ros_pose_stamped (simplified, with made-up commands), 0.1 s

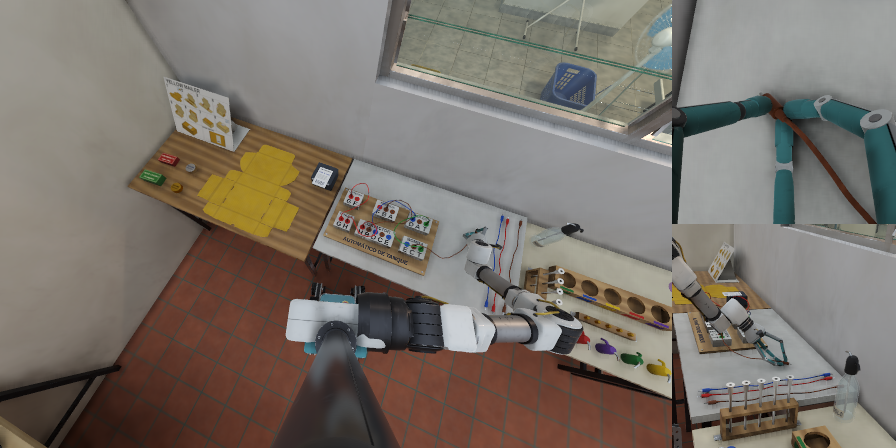R 470 -688 19, 54 -42 -73, -58 44 -69, 8, tips 0 -18 200, 7 2 200, -5 3 199. Base. Camera 32 -9 1158, 36 3 -93, 8 -100 -1
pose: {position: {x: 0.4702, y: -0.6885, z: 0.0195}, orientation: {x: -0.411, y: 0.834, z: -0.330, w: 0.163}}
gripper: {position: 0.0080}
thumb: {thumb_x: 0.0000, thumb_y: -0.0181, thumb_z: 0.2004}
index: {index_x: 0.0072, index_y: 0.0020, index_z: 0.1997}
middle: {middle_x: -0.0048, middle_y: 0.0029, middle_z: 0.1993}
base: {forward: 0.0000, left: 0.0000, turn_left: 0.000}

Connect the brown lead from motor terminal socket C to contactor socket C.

pose: {position: {x: 0.4701, y: -0.6886, z: 0.0281}, orientation: {x: -0.411, y: 0.834, z: -0.330, w: 0.163}}
gripper: {position: 0.0000}
thumb: {thumb_x: 0.0000, thumb_y: -0.0117, thumb_z: 0.1988}
index: {index_x: 0.0058, index_y: -0.0004, index_z: 0.1988}
middle: {middle_x: -0.0022, middle_y: -0.0031, middle_z: 0.1976}
